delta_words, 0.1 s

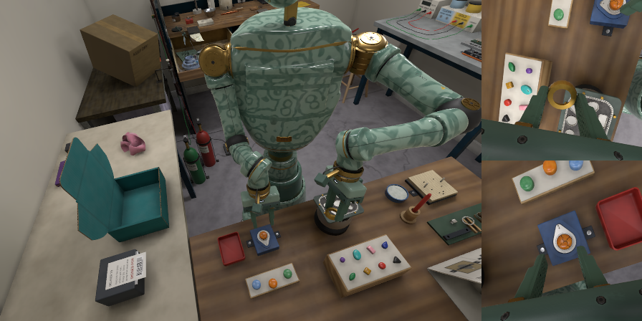R 16 683 344, 7 94 -32, -99 2 -15, 44. L 215 593 325, -11 95 -29, -24 26 94, 40. Base. Camera 769, -6 74 67, 100 8 0

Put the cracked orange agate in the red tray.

R down 3 near 3 tipaway 0 L right 0 close 12 B500500500
